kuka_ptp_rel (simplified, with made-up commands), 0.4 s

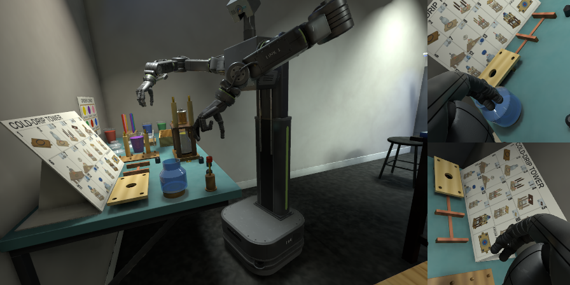R joints 105 53 -112 100 87 -42 17, 572 -196 1015, 0 1 -100, 84 55 0, 38, tips 13 14 104, 20 65 106, 5 65 106, -8 34 55, -18 33 50. L joints 101 71 -126 107 77 -28 13, 502 299 905, 0 0 -100, -87 50 0, 65, tips 13 0 105, 20 -78 105, 5 -78 105, -8 -34 55, -18 -33 50. Torso joints 744. Base. Camera 803 832 1032, -49 -84 -24, -85 52 -7

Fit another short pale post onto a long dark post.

R: PTP_REL {A1 -10.31, A2 -0.56, A3 0.57, A4 -10.47, A5 10.05, A6 6.90, A7 -21.31}
R: GRIP(37.9)
L: PTP_REL {A1 0.01, A2 0.04, A3 0.00, A4 0.05, A5 -0.05, A6 -0.01, A7 0.03}
L: GRIP(65.3)
